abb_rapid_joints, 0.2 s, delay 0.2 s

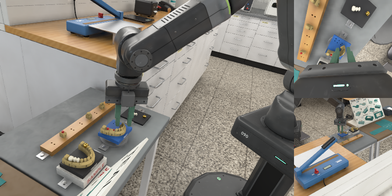R joints 18 50 77 0 53 -85, 572 -232 63, 0 0 -100, -92 38 0, 23. Torso joints 410. Camera 826 195 429, -53 -69 -49, -83 53 14
MoveAbsJ [17.6,50.2,76.7,-0.2,53.0,-84.8], vmax, fine, tool0;
g_MoveTo 22.5;
Set_torso [409.9];

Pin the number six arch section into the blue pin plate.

MoveAbsJ [23.2,51.7,70.5,-0.2,57.8,-73.7], vmax, fine, tool0;
g_MoveTo 25.5;
